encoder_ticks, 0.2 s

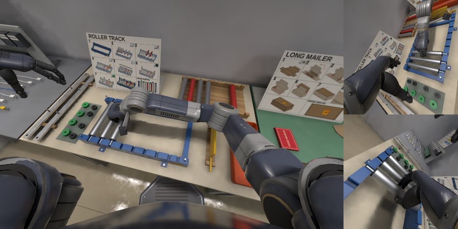R joints -10 63 -72 81 49 -59 3, 399 240 63, 15 8 -99, 18 98 10, 25, tips 15 27 124, 23 68 125, 7 67 124, -10 43 56, -22 42 51. L joints 80 86 -52 73 108 -106 -53, 414 449 264, 0 0 -100, -58 82 0, 96, tips 15 12 123, 21 -106 124, 4 -106 125, -13 -107 122, -28 -104 102. Torso joints 511. Base. Head 0 56. Camera 104 3 560, 56 0 -83, 0 -100 0
1936,2761,1232,2972,2608,1374,2085,25,15,27,124,23,68,125,7,67,124,-10,43,56,-22,42,51,2959,3029,1453,2874,3280,846,1442,96,15,12,123,21,-106,124,4,-106,125,-13,-107,122,-28,-104,102,511,0,0,2048,2048,2686

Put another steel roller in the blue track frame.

1937,2750,1227,2968,2599,1384,2082,10,20,66,106,21,47,118,6,49,116,-10,43,56,-21,41,52,2959,3029,1453,2874,3280,846,1441,96,15,12,123,21,-106,124,4,-106,125,-13,-107,122,-28,-104,102,511,0,0,2048,2049,2686
